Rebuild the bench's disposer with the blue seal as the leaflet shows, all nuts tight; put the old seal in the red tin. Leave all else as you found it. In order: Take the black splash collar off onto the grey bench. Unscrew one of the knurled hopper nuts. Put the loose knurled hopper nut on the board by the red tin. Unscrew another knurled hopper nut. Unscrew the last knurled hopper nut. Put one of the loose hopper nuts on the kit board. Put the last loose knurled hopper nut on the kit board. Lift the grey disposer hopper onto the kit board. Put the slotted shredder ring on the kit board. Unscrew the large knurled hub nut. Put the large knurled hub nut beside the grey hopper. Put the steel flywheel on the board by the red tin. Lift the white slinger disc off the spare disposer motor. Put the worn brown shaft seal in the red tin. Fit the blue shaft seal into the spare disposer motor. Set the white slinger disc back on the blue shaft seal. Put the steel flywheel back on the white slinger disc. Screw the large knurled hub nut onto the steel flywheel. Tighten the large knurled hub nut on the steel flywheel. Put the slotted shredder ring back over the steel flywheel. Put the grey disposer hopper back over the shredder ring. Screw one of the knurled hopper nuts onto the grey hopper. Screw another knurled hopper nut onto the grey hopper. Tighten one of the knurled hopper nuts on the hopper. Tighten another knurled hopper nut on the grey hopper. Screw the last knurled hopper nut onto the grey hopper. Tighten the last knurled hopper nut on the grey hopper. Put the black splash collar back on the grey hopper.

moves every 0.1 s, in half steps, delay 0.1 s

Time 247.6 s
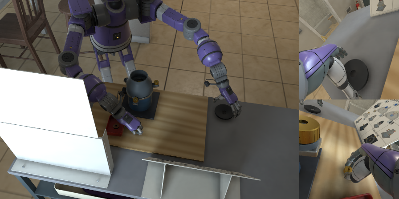C549 R489772440511598515582500442016t515532624i523563625m506564625r490540561e407711492 L606773471500600500432500573096t515521617i521385619m504385620r487384616e563709558

R495404521500514500500
R494398529500518500500e459428504
R491396531500520500500r500501498e460426508
R491398533502520500500e468436509
R493410535502522500500e474440512
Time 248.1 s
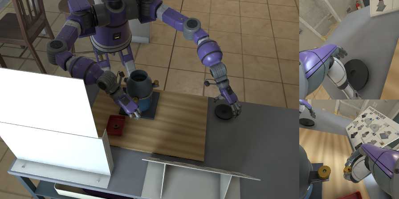C549 R487743448514598513570499428016t515532624i523563625m506564625r490542557e397693493 L606773472500600500432500573096t515521617i521385619m504385620r487384616e563709558

R492416541500526500500r500501498e473444516
R489428549500530500500e473452516
R486438553502534500500e477454517 L500502500
R488446555502536500500e485456516
R487450557502538500500e489456517
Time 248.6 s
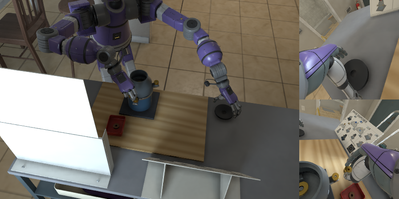C549 R484726460517598508548499412016t515532624i523563625m506564625r490543555e390680498 L606773471500600500432500573096t515521617i521385619m504385620r487384616e562709558

R487462557502536500500
R489470557500536500500
R489484559502538500500
R489492559502538500500
R489496559502538502500e525466508
